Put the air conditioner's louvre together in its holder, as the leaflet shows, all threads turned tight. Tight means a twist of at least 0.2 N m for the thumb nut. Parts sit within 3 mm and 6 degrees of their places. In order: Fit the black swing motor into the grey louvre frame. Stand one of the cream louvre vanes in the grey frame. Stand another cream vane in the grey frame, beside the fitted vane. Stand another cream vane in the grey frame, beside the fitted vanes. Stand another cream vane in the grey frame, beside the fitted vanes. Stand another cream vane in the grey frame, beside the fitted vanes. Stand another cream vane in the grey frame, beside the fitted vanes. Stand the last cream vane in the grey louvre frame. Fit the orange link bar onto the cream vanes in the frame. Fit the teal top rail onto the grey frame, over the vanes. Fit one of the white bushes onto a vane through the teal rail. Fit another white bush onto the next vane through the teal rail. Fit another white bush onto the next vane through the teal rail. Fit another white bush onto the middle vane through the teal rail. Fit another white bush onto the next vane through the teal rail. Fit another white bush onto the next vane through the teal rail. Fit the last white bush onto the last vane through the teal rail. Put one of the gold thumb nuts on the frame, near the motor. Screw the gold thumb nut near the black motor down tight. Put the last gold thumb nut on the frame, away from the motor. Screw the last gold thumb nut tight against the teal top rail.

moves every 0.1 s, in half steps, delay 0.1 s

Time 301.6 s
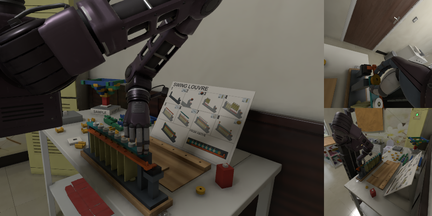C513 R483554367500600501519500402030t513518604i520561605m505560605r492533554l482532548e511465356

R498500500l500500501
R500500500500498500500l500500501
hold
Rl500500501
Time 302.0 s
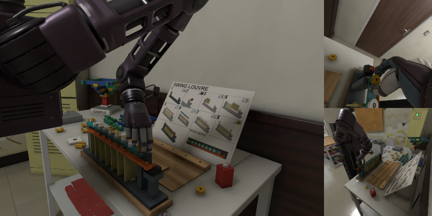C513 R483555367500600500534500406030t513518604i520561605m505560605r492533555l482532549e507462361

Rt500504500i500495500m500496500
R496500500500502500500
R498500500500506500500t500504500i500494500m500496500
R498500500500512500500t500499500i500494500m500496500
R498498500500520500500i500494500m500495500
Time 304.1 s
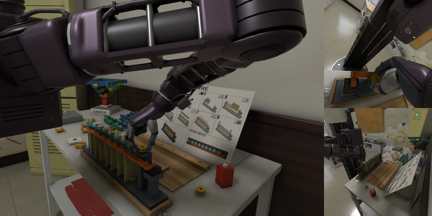C513 R483555367500600500400500497019t512523604i521555605m505556605r491534548l482534544e522488311

R498498500500548500500t503516495i498490497m499492497e485522447
R498498502500520500500t503512497i498492498m500494498r500501499
Rr500501499
hold
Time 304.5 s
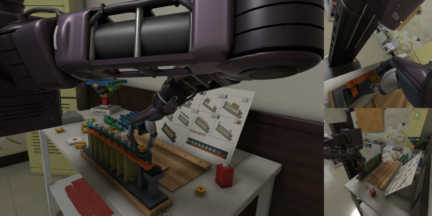C513 R483554367500600500405500531019t513523604i520555605m505555605r492535547l482535543e520492301

Rr500501500
Rt501507498i499496499m500497499
R498500500500498500500t499500500i501500500m499500500r500499500
R498500500500470500500t500498500i500502500m500502500r500499500
R498500500500424500500t500496500i500504500m500504500
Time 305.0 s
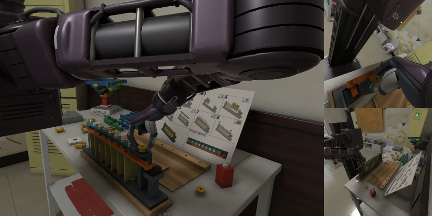C513 R483555367500600500404500530021t513522604i521556606m505556605r492536547l482535543e520492301

R498500502498386500500i500504500m500504500
R498500504500372500500i500504500r500500501l500500501e518470629
R498500504500370500500m500501500r500500503l500499502e502432640
R498498500500370500500r500499503l500499502e482412643
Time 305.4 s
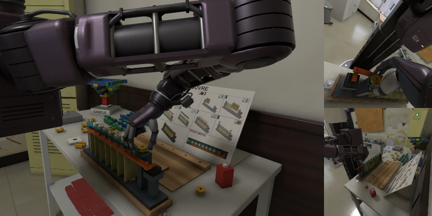C513 R483555367500600501410500457029t513519604i521560606m505560605r492535547l482535543e524490319

R498496500500372498500r500499505l501499505e462404640
R498498500500372498500l500500503e446410631
R498498500500370500500l500500502e437422617
R498500500500370500500r500500502l500500501e430434600
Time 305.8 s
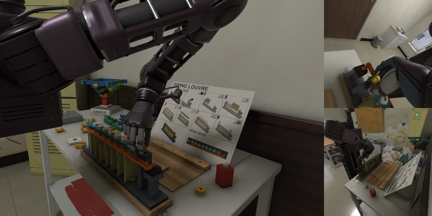C513 R483555367500600500476501403030t513518604i520561606m505560605r492534553l482534547e518472346

R498500500500396500500l500500501e444454571
R498498500498444500500r500500502l500500501
Rl500500501
hold
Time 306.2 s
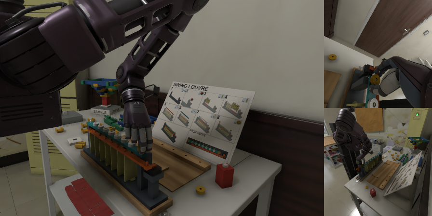C513 R483554367500600500534500406030t513518604i520561606m505560605r492534555l482534548e507463361

Rl501499501
Rt500504500i499494500m500495500l501499501
R496500502500502500500
R496500500500504500500t500504500i500494500m500495500
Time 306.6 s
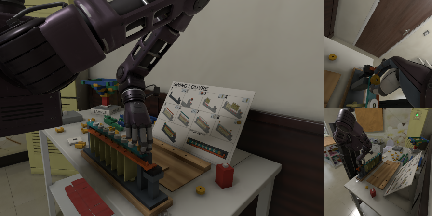C513 R483554367500600500533500406026t513520604i520558606m505558605r492534555l482533550e507463361

R498500500500512500500t500499500i500494500m500495500
R498500500500520500500i500499500m500495500
R498500502500542500500t500504499i500497499m500499499
R498500502500564500500t501514497i499495498m500496498r500500499l500501499e518506469
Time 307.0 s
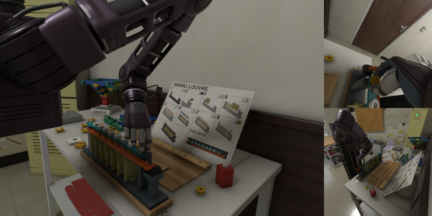C513 R483554367500600500524500403022t513519604i520554606m505554606r492534555l482533550e508463360

R498500502500576500500t502521494i499491497m500493496r500500497l500500498
R498498502500578498500t503518495m500492497
R496498500500578500500t503514496i499493498m500493497l501500498
R496498500500578500500r500500498l501500498
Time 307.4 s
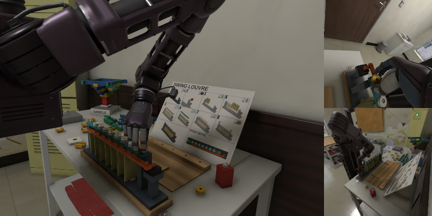C513 R483555367500600500474500403019t512523604i521554605m505555605r492534553l482533548e512465353

R498500500500578500500i498493498r500500498e534534426
R498498502500578500500r500500498l500500498e539550412
R498498502500578500500e538562402
R498500500500578500500r500500498l500500498e528564401
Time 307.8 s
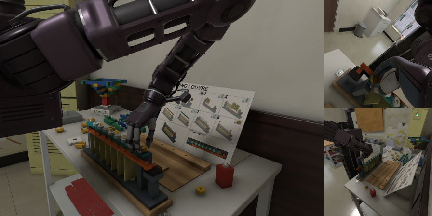C513 R483555367500600500428500431019t513523604i520554605m505555605r492534551l483533546e519471339

R498500500500578500500e518564399
R498498500500580500500e508558398
R498498500500578500500t502513497m499492497r500501498l500501499e497552408
R498498502500578500500e491548407
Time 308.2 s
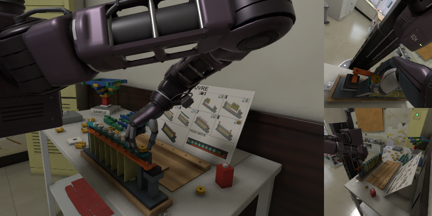C513 R483555367500600500403500477019t513523604i520554605m505555605r492534549l482533544e523484320

R498498502500578500500
R498498502500574500500
R498498502500548500500t502514496r499501499l500501499
R498498502500522500500t502513496
